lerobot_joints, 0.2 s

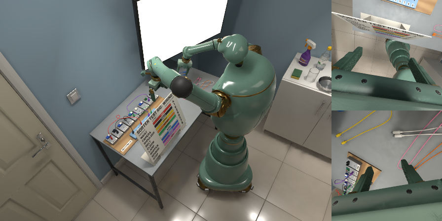R joints 72 38 -84 72 104 -73 101, 570 -217 174, 16 26 -95, -73 -62 -29, 66. L joints -9 145 20 113 164 -84 55, 379 288 499, 0 0 -100, 0 -100 0, 110. Torso joints 415. Base. Camera -283 991 1487, 43 -48 -77, -81 -58 -10
{"right_j1.pos": 72.1, "right_j2.pos": 37.5, "right_j3.pos": -83.9, "right_j4.pos": 72.0, "right_j5.pos": 103.9, "right_j6.pos": -72.6, "right_j7.pos": 101.0, "right_grip.pos": 60, "left_j1.pos": -9.1, "left_j2.pos": 144.6, "left_j3.pos": 19.8, "left_j4.pos": 113.4, "left_j5.pos": 164.2, "left_j6.pos": -83.8, "left_j7.pos": 54.9, "left_grip.pos": 100, "t1.pos": 415.1, "forward.pos": 0.0, "left.pos": 0.0, "turn_left.pos": 0.0}

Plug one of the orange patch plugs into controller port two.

{"right_j1.pos": 69.8, "right_j2.pos": 39.4, "right_j3.pos": -82.3, "right_j4.pos": 72.2, "right_j5.pos": 110.4, "right_j6.pos": -72.4, "right_j7.pos": 103.4, "right_grip.pos": 60, "left_j1.pos": -9.1, "left_j2.pos": 144.7, "left_j3.pos": 19.8, "left_j4.pos": 113.4, "left_j5.pos": 164.2, "left_j6.pos": -83.7, "left_j7.pos": 55.0, "left_grip.pos": 100, "t1.pos": 415.1, "forward.pos": 0.0, "left.pos": 0.0, "turn_left.pos": 0.0}
